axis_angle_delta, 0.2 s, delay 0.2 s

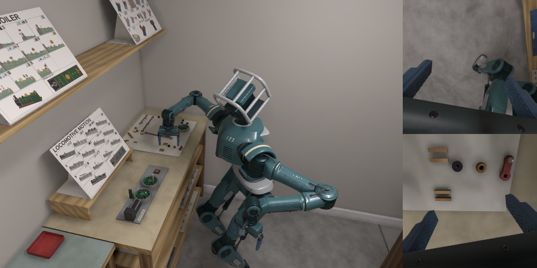R 328 -360 74, 0 0 -100, -94 35 0, 104. L 189 420 33, 0 0 -100, 42 -91 0, 110. Base. Camera 695 1104 1107, -31 -78 -54, -93 36 2

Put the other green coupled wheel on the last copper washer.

right position: -7.4 -10.2 0.1; rotation: 0.02 0.04 1.00 6.4
left position: 0.0 0.0 0.0
base: 0.0 0.0 0.0
